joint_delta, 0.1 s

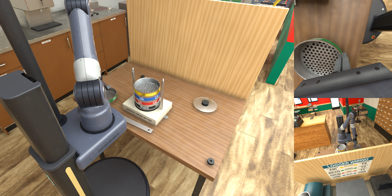R joints -49 46 122 0 13 -65, 243 214 29, -1 -1 -100, -91 -42 1, 2. Torso joints 556. Base. Camera -257 -542 758, 61 47 -63, 60 -80 -1

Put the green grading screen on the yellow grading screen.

R502435509503555496498 B500500500
